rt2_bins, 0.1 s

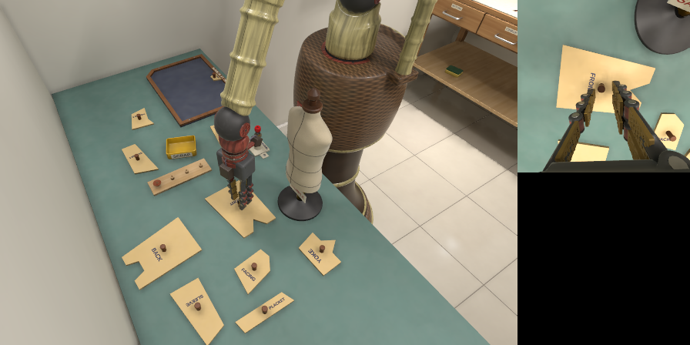R 567 256 56, 0 1 -100, -41 91 1, 30. Base. Camera 783 824 852, -29 -59 -75, -89 45 -1

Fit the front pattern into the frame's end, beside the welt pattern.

0 128 127 123 128 128 128 197 128 128 128
